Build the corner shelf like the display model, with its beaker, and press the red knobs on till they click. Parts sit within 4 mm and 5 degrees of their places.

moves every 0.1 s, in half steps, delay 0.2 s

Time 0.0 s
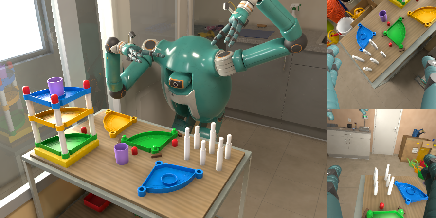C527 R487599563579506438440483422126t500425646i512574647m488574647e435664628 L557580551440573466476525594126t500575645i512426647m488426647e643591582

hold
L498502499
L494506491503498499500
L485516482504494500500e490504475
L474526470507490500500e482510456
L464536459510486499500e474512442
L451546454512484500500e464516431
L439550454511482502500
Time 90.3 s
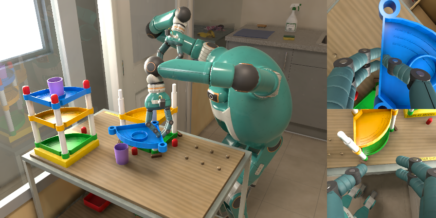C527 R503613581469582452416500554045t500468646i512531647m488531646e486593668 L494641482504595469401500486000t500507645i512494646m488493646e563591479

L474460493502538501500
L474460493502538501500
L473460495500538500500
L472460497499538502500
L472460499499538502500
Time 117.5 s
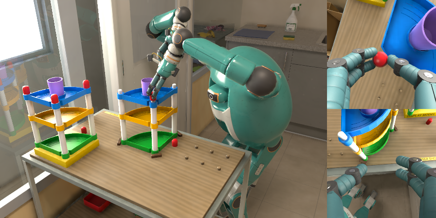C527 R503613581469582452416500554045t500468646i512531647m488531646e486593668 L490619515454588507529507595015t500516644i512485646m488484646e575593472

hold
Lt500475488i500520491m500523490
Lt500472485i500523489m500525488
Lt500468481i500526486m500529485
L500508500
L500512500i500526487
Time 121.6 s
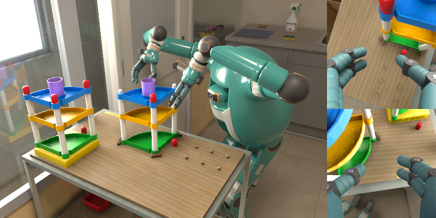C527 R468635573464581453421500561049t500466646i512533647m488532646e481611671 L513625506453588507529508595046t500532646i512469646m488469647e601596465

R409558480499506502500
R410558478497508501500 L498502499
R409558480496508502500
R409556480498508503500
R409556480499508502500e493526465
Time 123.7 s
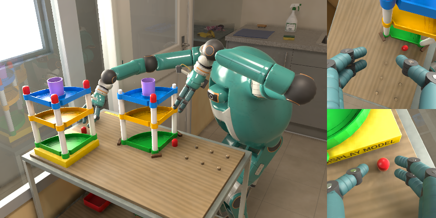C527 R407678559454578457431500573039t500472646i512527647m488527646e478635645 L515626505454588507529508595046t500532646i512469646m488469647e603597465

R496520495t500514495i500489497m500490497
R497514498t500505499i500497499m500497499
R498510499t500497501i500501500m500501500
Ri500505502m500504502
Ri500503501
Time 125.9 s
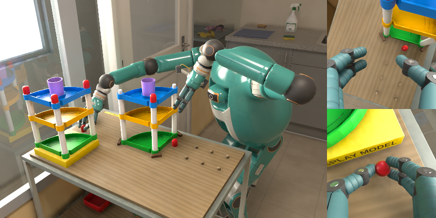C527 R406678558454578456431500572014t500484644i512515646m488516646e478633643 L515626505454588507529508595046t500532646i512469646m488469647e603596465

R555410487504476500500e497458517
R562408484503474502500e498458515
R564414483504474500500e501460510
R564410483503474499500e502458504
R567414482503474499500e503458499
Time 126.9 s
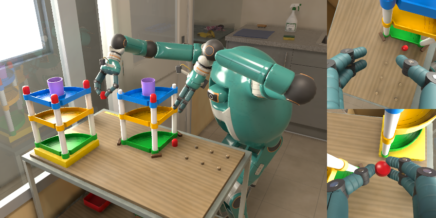C527 R438630549475580445406494534014t500484644i512515646m488516646e479611645 L515626505454588507529508595046t500532646i512469646m488469647e603596465

R556434485502480501500
R540464489502486501500
R520492494500492500500
R505504499
R500502500
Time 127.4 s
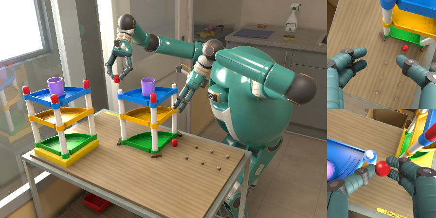C527 R452615545484581444402492517014t500484644i512515646m488516646e480604641 L515626505454588507529508595046t500532646i512469646m488469647e603596465

hold
hold
R504506482
R510514464
R512514458
R509510466e505496480
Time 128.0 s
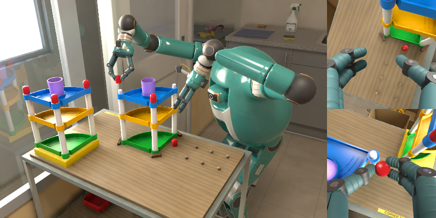C527 R453616543485581443402493516014t500484644i512515646m488516646e481605638 L515626505454588507529508595046t500532646i512469646m488469647e603596465

R507506476
R504506486
R502508492
R499514497
R500516500
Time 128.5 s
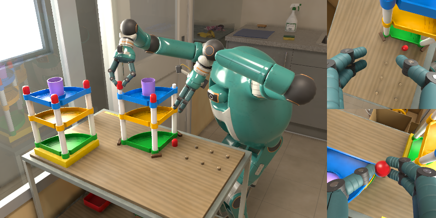C527 R455618536485581443402492516014t500484644i512515646m488516646e482604634 L515626505454588507529508595046t500532646i512469646m488469647e603597465

R500516500
R500516500
R500514500t500532482m500470484
R499508502
hold
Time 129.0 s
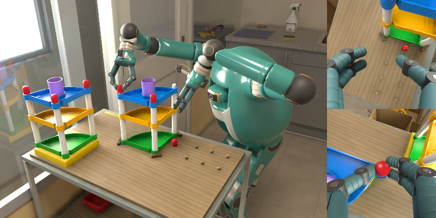C527 R455623536485581443402492516014t500484644i512515646m488516646e481607635 L515626505454588507529508595046t500532646i512469646m488469647e603597465

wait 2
R498506499
R500510500
R500516500
R498520499
R498524499
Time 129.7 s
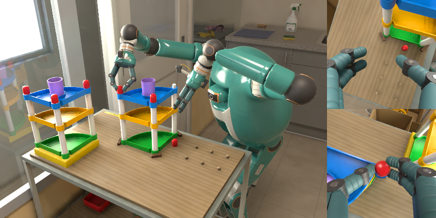C527 R455623536484580443402492516014t500484644i512515646m488516646e481608636 L515626505454588507529508595046t500532646i512469646m488469647e603597465

R498528499
R498532499
R497536501t500533481m500472486
R496540500
R496544500
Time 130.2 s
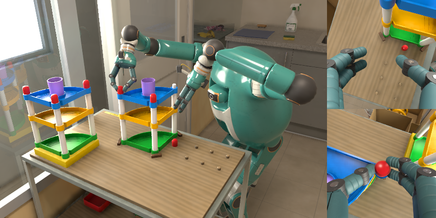C527 R456624536484579442402492516014t500484644i512515646m488516646e480608636 L515626505454588507529508595046t500532646i512469646m488469647e603597465

R497502498500500500500 L497502498
R494502499504500498500
hold
R500506500
hold
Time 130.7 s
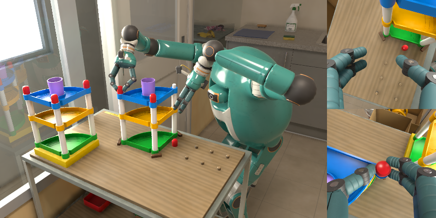C527 R455623535484580442402492516014t500485643i512515646m488517646e480608636 L515627505454588507529508595046t500532646i512469646m488469647e603597465

R500506500500500500500
Rt500530483i500474488m500472487
R498504499503500499500t500516493i500487495m500486495
R498504499504500498500t500499500i500500501m500500501
Rt500499500i500501500m500501500
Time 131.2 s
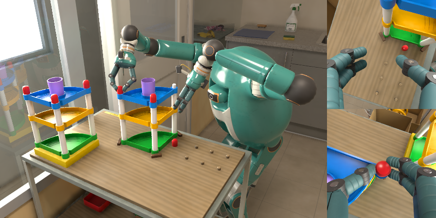C527 R455623536484580442402492516015t500484643i512515646m488517646e480608636 L515626505454588507529508595046t500532646i512469646m488469647e603597465

R500504500t500498500i500502500m500503500
Rt500497499i500503499m500504499
Rt500490501i500511500m500510500
Rt500485502i500515500m500511500
Rt500490501i500511500
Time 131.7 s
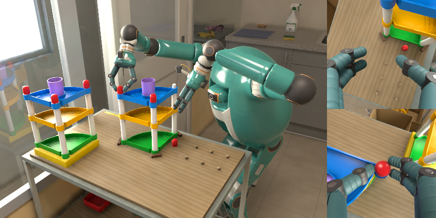C527 R455624536485581443402492516023t500480643i512519646m488521646e481608635 L515626505454588507529508595046t500532646i512469646m488469647e603597465

Rt500495501i500505500
Lt500501500i500499501
R501492503 L500508504500502500500t500502500i500498501m500498500
R501480505 L498520511500504500500i500498500
R501464514 L499540521503506499500
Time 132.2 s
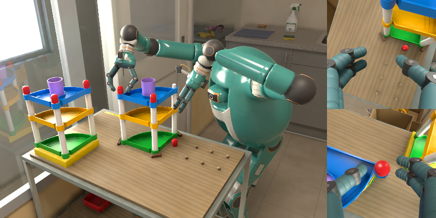C527 R455624536485581443402492516046t500468645i512531646m488531647e481608635 L515626505454588507529508595047t500532646i512468647m488468647e603597465

R499450525 L499562532504510500500t500501500
R492440540 L498578541504514500500
R483434555 L498588546505516499500
R478438559 L496592549505516499500
R478448555 L498594550505516499500e473520495
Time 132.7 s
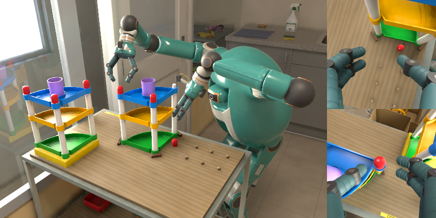C527 R454611543485581443402492516046t500468645i512531646m488531647e482601639 L514642513455588513538505592050t500534645i512467646m488467647e601601464

R483462543 L499588548507516500500e470526496
R488472530 L497578543504514500500e468528495
R493486515 L499564532503510499500
R497494505 L498542522503508499500
L500524512
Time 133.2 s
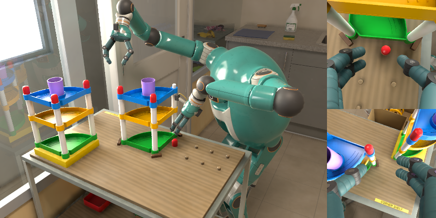C527 R450599555485581443402492516046t500468645i512531646m488531647e483596643 L513665526458588523550501586050t500534645i512467646m488467647e592608463

L500508504
hold
hold
L498504499t500499500m500501500
L493524500t500495500i500505500m500505500
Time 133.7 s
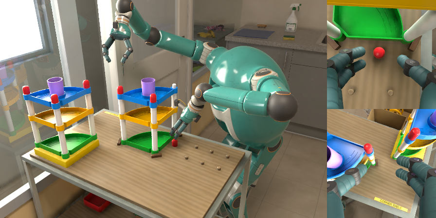C527 R449599555485581443402492516046t500468645i512531646m488531647e483596643 L513669529459588525552500585050t500534645i512467646m488467647e591610463

L488546504
L490546505t500495500m500505500
L491534504t500495500i500505500m500505500
L493522503t500495500i500505500m500505500
L496514502t500499500i500501500m500501500
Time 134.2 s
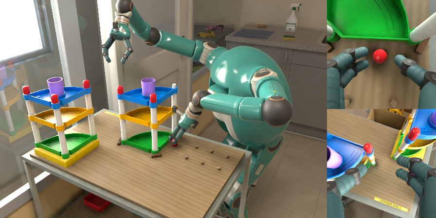C527 R449599555485581443402492516046t500468645i512531646m488531647e483596643 L511678529459588525552500585038t500528646i512472646m488473647e586615463

Lt500492498i500505499m500506499
Lt500499500i500502500m500502500
Lt500493498i500505499m500505499
Lt500503501i500500501m500499501
Lt500498501i500503501m500503501
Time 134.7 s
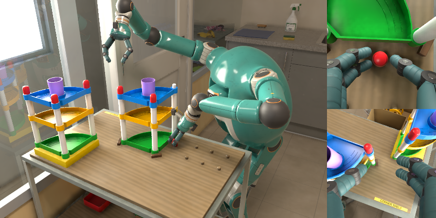C527 R449599555485581443402492516046t500468645i512531646m488531647e483596643 L510680530459588525552500585026t500521644i512478646m488478646e586616463

Lt500497501i500503500m500504500
L498500499i500505500m500506500
Lt500495500i500505500m500506500
Lt500499500i500505500m500502500
Li500505500m500500499
Li500502500
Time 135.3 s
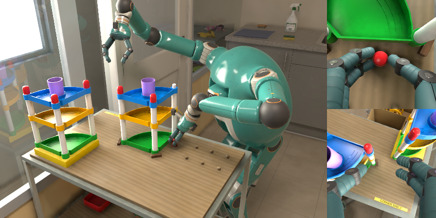C527 R449599555485581443402492516046t500468645i512531646m488531647e483596643 L510680529459588525552500585019t500518646i512482647m488482647e586616463

Lt500485494i500509496m500512496
Lt500474487i500517492m500521492
Lt500476489m500519493
Lt500475487i500518492m500522491
Lt500476488
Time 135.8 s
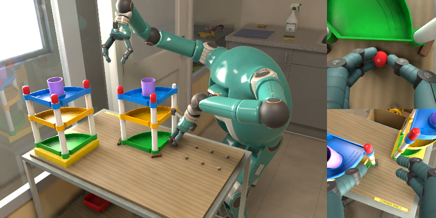C527 R449599555485581443402492516046t500468645i512531646m488531647e483596643 L510680529459588525552500585014t500516644i512486646m488483646e586616463

hold
L500502500502502501500
hold
L500502500500500500500
Lt500473486i500521491m500525489
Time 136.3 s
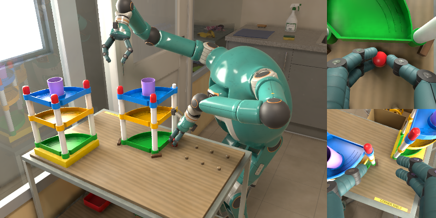C527 R449599555485581443402492516046t500468645i512531646m488531647e483596643 L510680529459587526553500585014t500515644i512486646m488483646e586616463

Lt500475487i500519491m500524490
L500498500t500470483i500523489m500528487
L500486500t500467480i500526487m500530485
L500468500t500469482i500524488m500529486
L506442501498506499500t500475487i500519491m500524489
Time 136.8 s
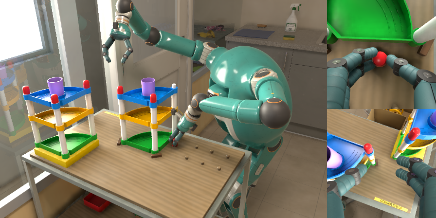C527 R449599555485581443402492516046t500468645i512531646m488531647e483596643 L510679529459587526553500585013t500515644i512486646m488483646e586615463

L516420505497514501500t500477488i500518492m500523490
Re500498500 L528408508497520501500e530452504
L539402510496524500500
L541398513496524500500t500474486i500520490m500526488
L536398517496524500500t500470484i500523489m500528487
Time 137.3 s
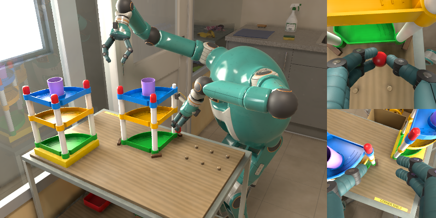C527 R449599555485581443402492516046t500468645i512531646m488531647e483596644 L516657531462588529564503577014t500515644i512486646m488483646e593605464

L519396519496524500500t500468480i500525487m500531484
L501394522496524500500
L480396525496524500500t500468481e446468519
L466400526496524500500e433466525
L458410526497522501500t500471483i500524488m500529485e430468530
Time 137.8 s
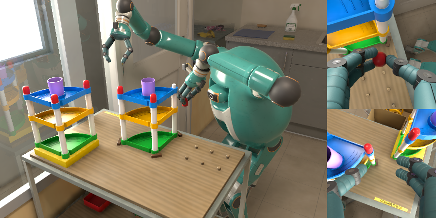C527 R449599555485581443402492516046t500468645i512531646m488531647e483596644 L520629537469589533580506560013t500515644i512486646m488483646e589596467

L460424523496518502500t500476488i500519491m500525488e437474530
L472458516497512501500t500478489i500518492m500524489
L485488509499508502500
L493502503
hold
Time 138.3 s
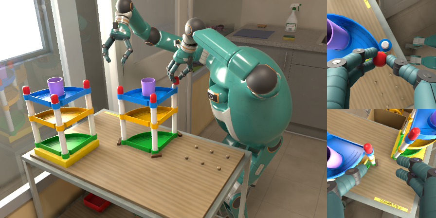C527 R449599555485581443402492516046t500468645i512531646m488531647e483596643 L512613542474590535588508547013t500515644i512486646m488483646e575591473

hold
hold
L497508517
L494514534501500498500
L495512532
L496508521503500499500
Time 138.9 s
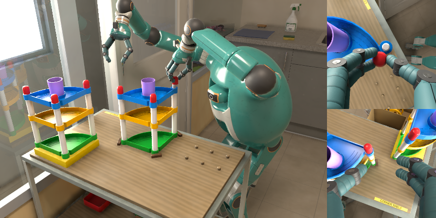C527 R449599555484581443402492516046t500468645i512531646m488531647e483596643 L511614544473590535588508547013t500515644i512486646m488483646e572591474

L498510511
L501514503
L500516500
L500516500
L500516500
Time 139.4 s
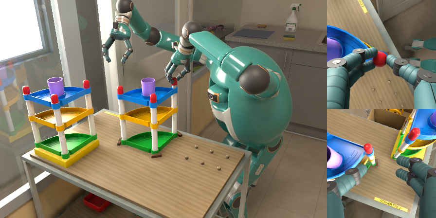C527 R449599555485581443402492516046t500468645i512531646m488531647e483596643 L511617549474590536588507547013t500515644i512486646m488483646e571592474

L500514500
L500508500
Lt500474487i500520491m500527487
Lt500471485i500523489m500529485
Lt500468482i500525487m500532483
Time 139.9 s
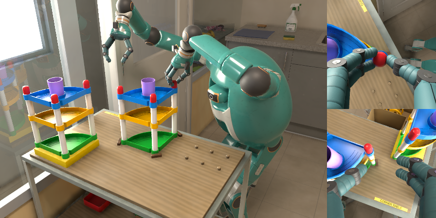C527 R449599555485581443402492516046t500468645i512531646m488531647e483596643 L511620549473589536588507547013t500515644i512486646m488483646e571593474

hold
L500512500
L500516500
L500520500
L500522500
L501528498t500467480m500529487
L501532498
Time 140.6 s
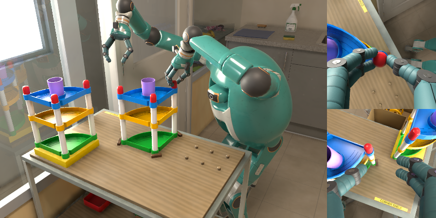C527 R450599555484581443402492516046t500468645i512531646m488531647e483596643 L511620549473589537588508547013t500515644i512486645m488484646e571594473

L499536497
L498500499499500497500
R497502498
hold
hold
